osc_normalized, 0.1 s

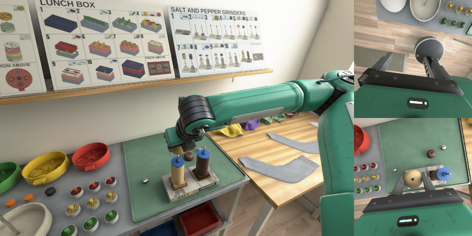R 501 -184 223, 50 0 -87, 0 -100 1, 48. L 336 383 335, 0 0 -100, 0 -100 0, 110. Base. Head -22 30. Camera 138 -33 567, 80 -32 -50, -37 -93 0

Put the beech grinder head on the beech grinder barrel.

[-0.001, 0.000, -0.007, 0.000, 0.000, 0.000, 0.31, 0.000, 0.000, 0.000, 0.000, 0.000, 0.000, -1.00, 0.000, 0.000, 0.000, 0.000, 0.000]
